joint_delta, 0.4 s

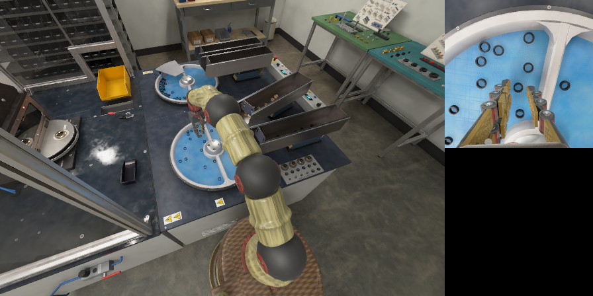R joints -4 50 22 53 0 55 -7, 792 57 40, -1 0 -100, 21 -98 0, 27. Torso joints 263. Base. Camera 51 168 902, 54 -20 -82, -33 -94 0

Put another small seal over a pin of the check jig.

R500507501497500495500500 B500500500
